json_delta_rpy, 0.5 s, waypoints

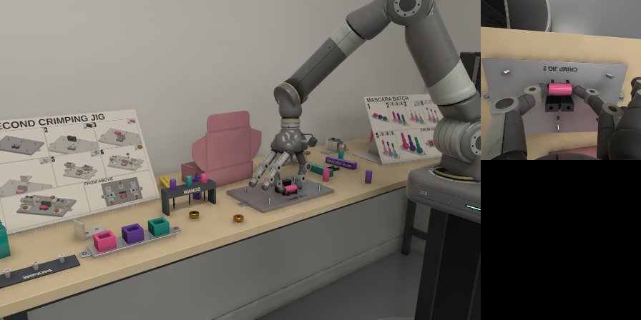R 339 -369 896, 7 12 -99, 100 -1 7, 49, tips 0 -37 176, 30 124 157, 0 35 178, -30 124 158. Base. Camera 1120 454 1283, -56 -78 -27, -81 58 0

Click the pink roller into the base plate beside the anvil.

{"arm": {"position": {"x": 0.2, "y": 0.0, "z": -2.3}, "rotation": {"roll": 0.0, "pitch": 0.0, "yaw": 0.5}, "grip": 0.18, "thumb": {"thumb_x": 0.0, "thumb_y": 8.6, "thumb_z": -1.3}, "index": {"index_x": 0.0, "index_y": -2.0, "index_z": 3.0}, "middle": {"middle_x": 0.0, "middle_y": -11.9, "middle_z": -1.8}, "ring": {"ring_x": 0.0, "ring_y": -3.6, "ring_z": 3.1}}}
